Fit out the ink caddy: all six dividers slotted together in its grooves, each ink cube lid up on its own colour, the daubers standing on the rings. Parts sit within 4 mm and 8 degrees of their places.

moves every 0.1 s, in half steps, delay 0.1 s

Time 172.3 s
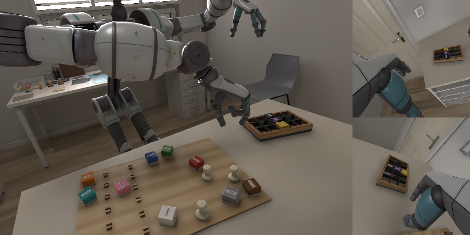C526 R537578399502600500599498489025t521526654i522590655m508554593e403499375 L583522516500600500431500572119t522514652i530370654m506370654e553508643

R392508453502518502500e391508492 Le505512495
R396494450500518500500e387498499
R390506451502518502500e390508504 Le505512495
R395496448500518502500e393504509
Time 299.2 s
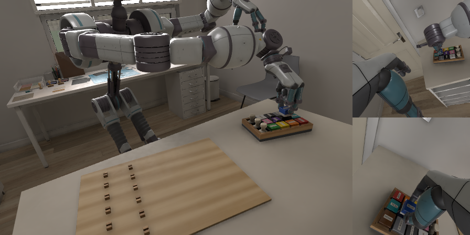C526 R595582425500600497520497402016t521531653i523581655m509555581e478520419 L583522516500600500431500572119t522514652i530370654m506370654e553508643

R498502498500502500500
R499506496500504500500
R499508496
R500510500502502500500
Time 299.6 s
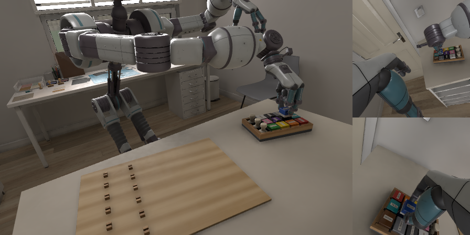C526 R595583424500600497519497402016t521531653i523581655m509555581e479520420 L583522516500600500431500572119t522514652i530370654m506370654e553508643

R500512500
R500512500
R500512500
R500510502
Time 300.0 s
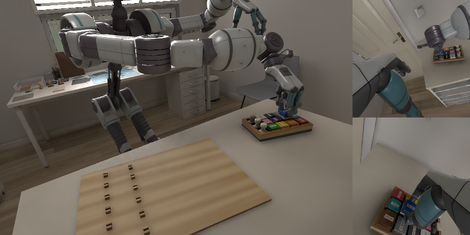C526 R595585424500600498518498402016t521531653i523581655m509555581e479522420 L583523516500600500431500572119t522514652i530370654m506370654e553508643

R500510502
R500510500
R500510500
R500508500
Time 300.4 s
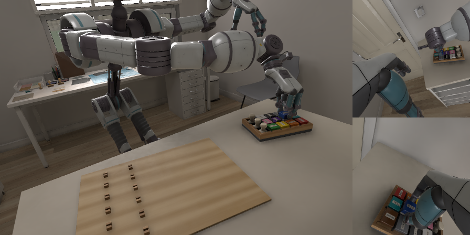C526 R595587424500600498518498402016t521531653i523581655m509555581e479523420 L583523516500600500431500572119t522514652i530370654m506370654e553508643

R500504500
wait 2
R500504498t501503499i500497499
R500506498t500499500i500499500
Ri500501500
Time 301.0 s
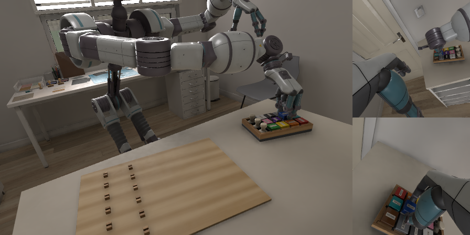C526 R595588424500600498518498402017t521531653i523582655m509555581e479523420 L583522516500600500431500572119t522514652i530370654m506370654e553508643

Rt500499500
Rt500499500i500501500
R500504500t500498500i500501500
R500496500t500494500i499505499m500500501
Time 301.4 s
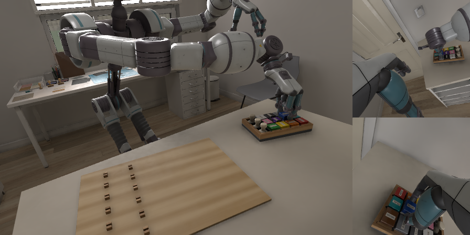C526 R595588424500600499518498402018t521531653i523584655m509555581e479524420 L582522516500600500431500572119t522514652i530370654m506370654e553508643

R500482500t500492500i499508499m500499506
R493458503i499506500m500499508
R484438509t500499500i500502500m500500507e491462484
R463430518t500498500i500503500m499500505e476458468
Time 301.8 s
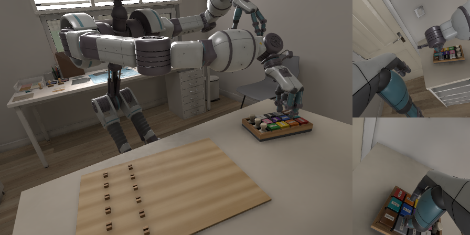C526 R595584424500600498518498402028t521524653i522591654m509554587e478522419 L583523516500600500431500572119t522514652i530370654m506370654e553508643

R443430526502500500500t500495501i499506500m499500504e468462458
R429436531t500491500i499509500e461470454
R427438533503500503500t500490500i499510500e462472459
R432448530503500503500i500507500e469466466
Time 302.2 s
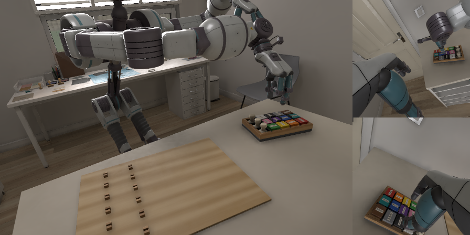C526 R585570429501600498518498402036t521519653i521597655m508554592e472514412 L583523516500600500431500572119t522514652i530370654m506370654e553508643

R440458528t500497500e473450473
R459468519e481452483
R473480512
R487494505
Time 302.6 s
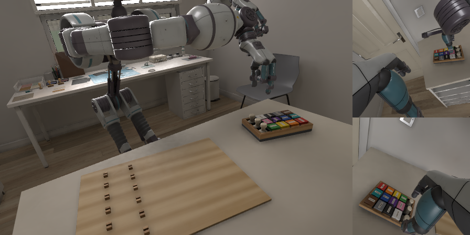C526 R572560435501600499518499402045t521513653i521603655m508554593e465505405 L582522516500600500431500572119t522514652i530370654m506370654e553508643

hold
hold
R502500500
hold
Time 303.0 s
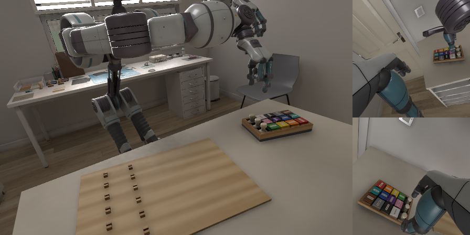C526 R571560435500600499518499402045t521513653i521603655m508554593e465505405 L583523516500600500431500572119t522514652i530370654m506370654e553508643

hold
hold
hold
hold
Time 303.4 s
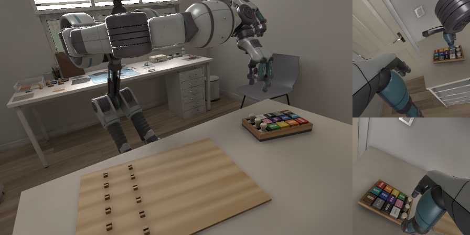C526 R571560435500600499518499402045t521513653i521603655m508554593e465505405 L583522516500600500431500572119t522514652i530370654m506370654e553508643

hold
hold
hold
hold
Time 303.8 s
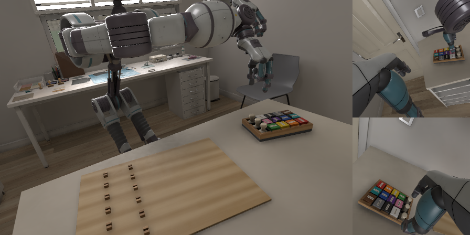C526 R571560435500600499518499402045t521513653i521603655m508554593e465505405 L583523516500600500431500572119t522514652i530370654m506370654e553508643

done
